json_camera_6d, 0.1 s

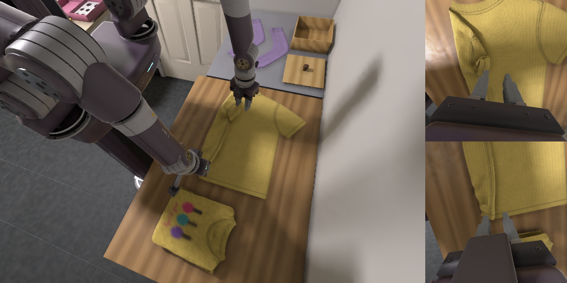R -38 90 678, 24 22 95, 93 24 -29, 30. L 122 -149 786, 9 49 87, 76 53 -38, 33. Base. Camera 728, -7 -48 -87
{"right": {"position": [-0.038, 0.090, 0.678], "rotation": [0.295, -0.944, 0.148, 0.926, 0.244, -0.289], "gripper": 0.030}, "left": {"position": [0.122, -0.149, 0.786], "rotation": [0.640, -0.697, 0.322, 0.763, 0.526, -0.376], "gripper": 0.033}, "base": [0.000, 0.000, 0.000]}

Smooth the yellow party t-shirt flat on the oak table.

{"right": {"position": [-0.049, 0.087, 0.682], "rotation": [0.295, -0.939, 0.176, 0.899, 0.210, -0.385], "gripper": 0.024}, "left": {"position": [0.111, -0.154, 0.794], "rotation": [0.640, -0.698, 0.321, 0.762, 0.523, -0.382], "gripper": 0.029}, "base": [0.000, 0.000, 0.000]}
